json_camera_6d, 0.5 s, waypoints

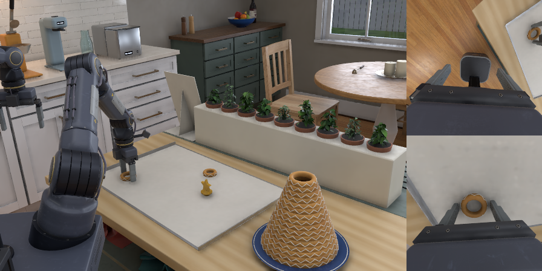R -283 147 1573, 4 93 37, 56 29 -78, 74. L -591 -33 1363, 4 93 37, 100 -7 5, 110. Base. Camera 728, -4 -93 -37
{"right": {"position": [-0.283, 0.147, 1.573], "rotation": [0.826, -0.241, 0.509, 0.562, 0.288, -0.775], "gripper": 0.074}, "left": {"position": [-0.591, -0.033, 1.363], "rotation": [-0.076, -0.368, 0.927, 0.996, -0.067, 0.055], "gripper": 0.110}, "base": [0.000, 0.000, 0.000]}

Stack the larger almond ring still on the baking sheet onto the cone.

{"right": {"position": [-0.283, 0.146, 1.573], "rotation": [0.826, -0.247, 0.507, 0.562, 0.285, -0.776], "gripper": 0.049}, "left": {"position": [-0.591, -0.033, 1.364], "rotation": [-0.076, -0.368, 0.927, 0.996, -0.067, 0.055], "gripper": 0.110}, "base": [0.000, 0.000, 0.000]}
